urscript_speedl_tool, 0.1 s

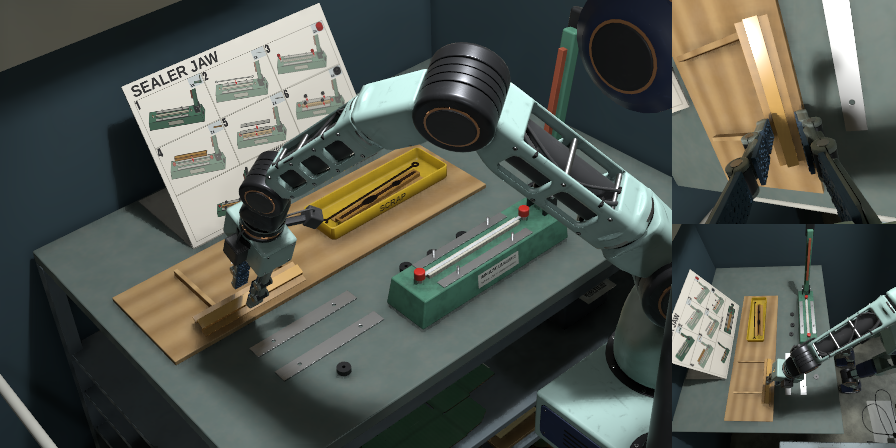R -218 1074 1235, -24 92 32, 57 40 -72, 28. Base. Camera 1151, -5 61 79, 100 8 0

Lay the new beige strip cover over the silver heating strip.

speedl(in_tool([-0.031, -0.008, 0.032, 0.05, 0.01, -0.05]), a=5)
rq_move(203)
set_base([0.000, 0.000, 0.00])
